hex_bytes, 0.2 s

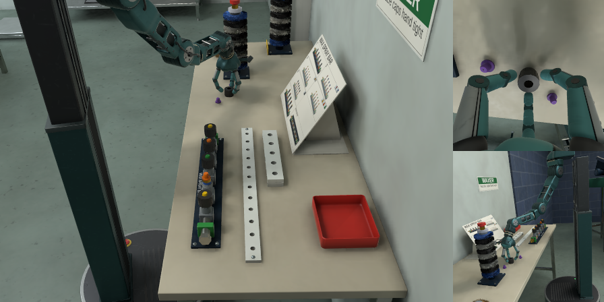R -18 861 1666, 0 100 0, -34 0 -94, 48, tips 0 -32 152, 28 16 152, -28 16 152. Base. Camera 895, -2 58 81, 100 3 0

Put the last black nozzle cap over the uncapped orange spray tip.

7FE7FF846800800800AD6800800800800800800800800800800800800
